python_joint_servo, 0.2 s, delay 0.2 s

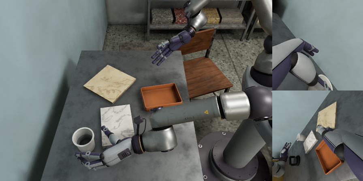R joints 2 28 106 80 36 -14, 530 -63 998, 5 99 -10, 84 -9 -54, 34, tips 61 114 82, 33 159 105, 6 170 111, -22 160 106. L joints 8 52 63 23 -15 37, 821 379 965, 83 -46 -32, -48 -88 1, 106, tips 17 12 136, 28 -115 137, 6 -116 138, -18 -116 134. Camera 627 720 1637, 7 -66 -75, -100 -8 -2
right.servo_j([0.035, 0.481, 1.842, 1.396, 0.622, -0.239])
right.gripper.move(0.034)
right.move_thumb(0.061, 0.114, 0.082)
right.move_index(0.033, 0.159, 0.105)
right.move_middle(0.006, 0.170, 0.111)
right.move_ring(-0.022, 0.160, 0.106)
left.servo_j([0.147, 0.901, 1.106, 0.408, -0.262, 0.652])
left.gripper.move(0.106)
left.move_thumb(0.017, 0.012, 0.136)
left.move_index(0.028, -0.115, 0.137)
left.move_middle(0.006, -0.116, 0.138)
left.move_ring(-0.018, -0.116, 0.134)

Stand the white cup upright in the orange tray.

right.servo_j([-0.039, 0.539, 1.782, 1.264, 0.573, -0.028])
right.move_middle(0.005, 0.170, 0.111)
left.servo_j([0.153, 1.030, 0.987, 0.339, -0.215, 0.625])
